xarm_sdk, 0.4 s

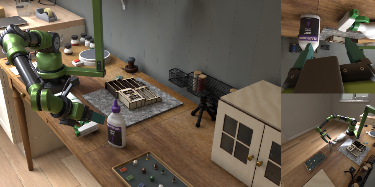R 378 288 108, -66 40 -64, -36 -91 -19, 84. Camera 1289 593 712, -87 -13 -48, -15 99 1
arm.set_servo_cartesian([377.7, 288.5, 108.1, -163.4, 48.3, -9.1])
arm.set_gripper_position(760)

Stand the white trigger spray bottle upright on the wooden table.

arm.set_servo_cartesian([362.4, 254.3, 103.9, -162.9, 36.2, 4.7])
arm.set_gripper_position(399)
